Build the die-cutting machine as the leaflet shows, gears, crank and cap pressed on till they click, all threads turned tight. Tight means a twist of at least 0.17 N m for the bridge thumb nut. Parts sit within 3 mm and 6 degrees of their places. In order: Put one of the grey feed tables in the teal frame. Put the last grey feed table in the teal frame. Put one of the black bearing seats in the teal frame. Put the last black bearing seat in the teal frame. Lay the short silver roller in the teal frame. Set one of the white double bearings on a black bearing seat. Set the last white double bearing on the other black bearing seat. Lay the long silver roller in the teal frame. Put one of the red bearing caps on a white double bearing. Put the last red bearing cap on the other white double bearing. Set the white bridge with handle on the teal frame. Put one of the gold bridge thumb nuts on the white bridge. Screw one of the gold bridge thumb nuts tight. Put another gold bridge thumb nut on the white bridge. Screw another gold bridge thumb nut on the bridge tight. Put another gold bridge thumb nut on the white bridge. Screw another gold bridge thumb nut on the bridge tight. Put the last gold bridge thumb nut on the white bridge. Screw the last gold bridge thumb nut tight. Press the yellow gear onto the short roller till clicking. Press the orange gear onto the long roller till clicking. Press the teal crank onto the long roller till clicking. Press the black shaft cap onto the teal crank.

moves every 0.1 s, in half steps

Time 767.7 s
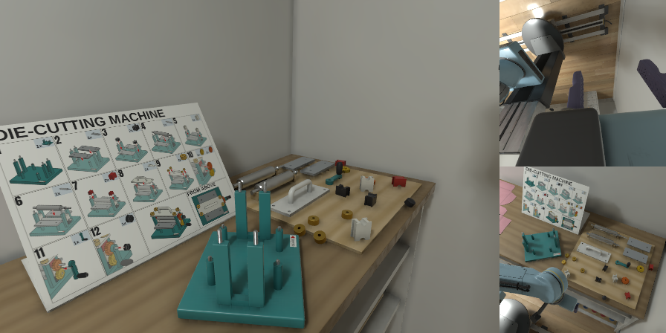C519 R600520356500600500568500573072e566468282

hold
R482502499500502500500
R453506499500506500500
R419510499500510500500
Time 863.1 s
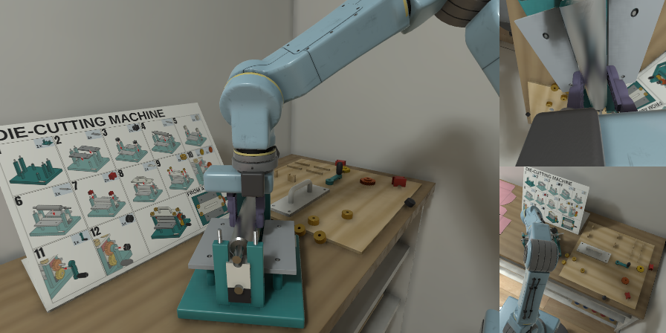C519 R500561353500600500401500513031e574474354

R500502500
R500502500
R500502500
R500502500
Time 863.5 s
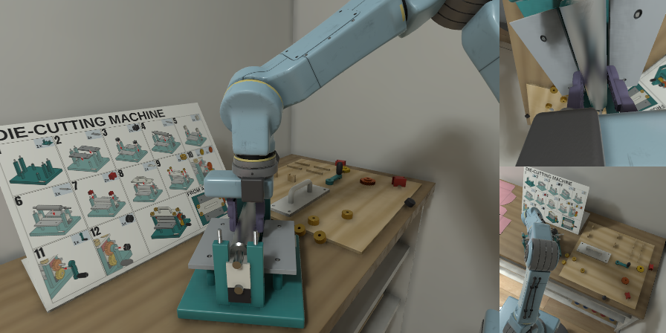C519 R500563353500600500401500513031e573474355

R500502500
R500502500
hold
R500494500
hold
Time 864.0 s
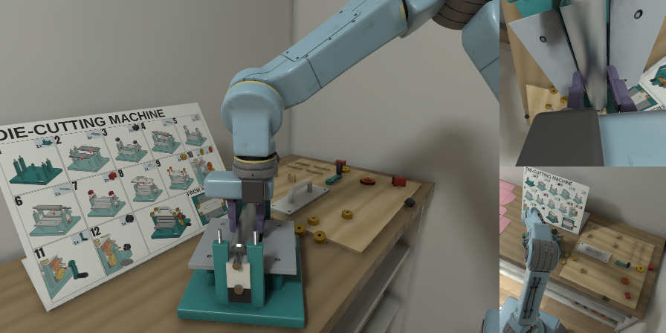C519 R500563353499600500401499513031e573474355

R500494500
hold
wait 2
R500500500500500500510
R500500500500500500507
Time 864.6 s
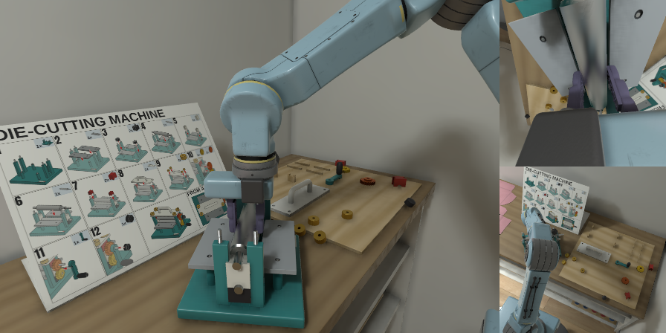C519 R500563353500600500401500513036e572474355

hold
hold
hold
hold
R503482500
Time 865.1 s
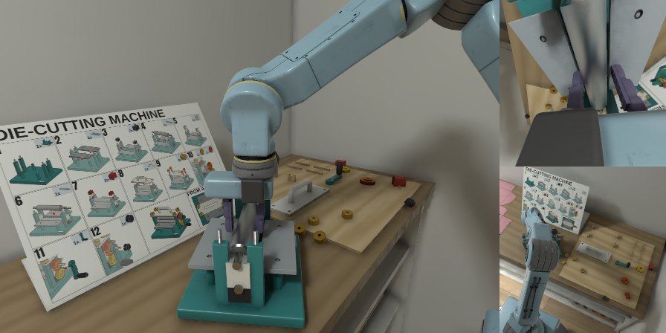C519 R500563353500600500401500513038e573474355

R507462501
R514438508500506500500
R526426520501512499500
R548434539501522499500
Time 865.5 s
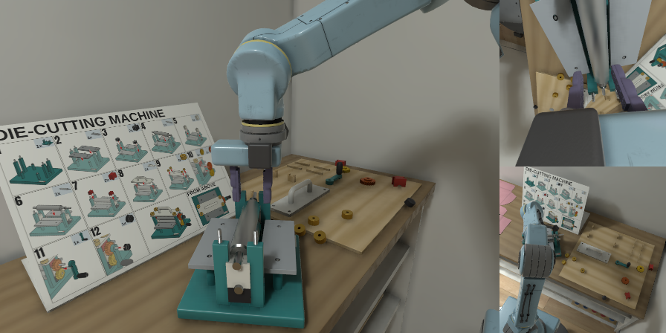C519 R504549356500600501402499519038e579469350

R570456557500530500491
R587484571497536500500
R594502576500540500500
R595512577500542500500
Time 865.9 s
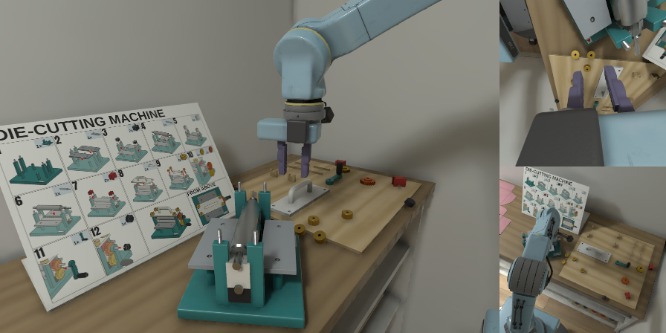C519 R523546372500600501411499546029e592464344

R597516578500544500500
R597516578499542499500
R594516578500540497500
R594516578501542499500e533502512
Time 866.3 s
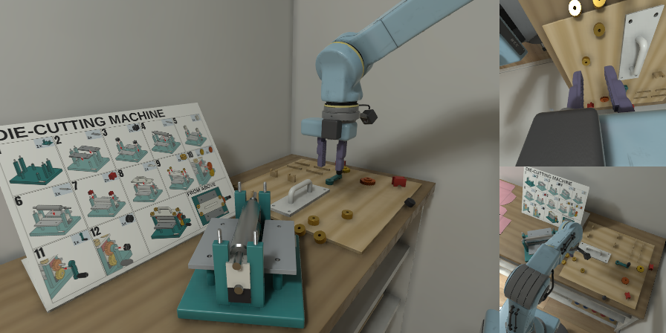C519 R544549389500600500431500572029e600462342

R597516578500542500500
R597516578500542500500
R594516578501542499500
R594516578501540499500
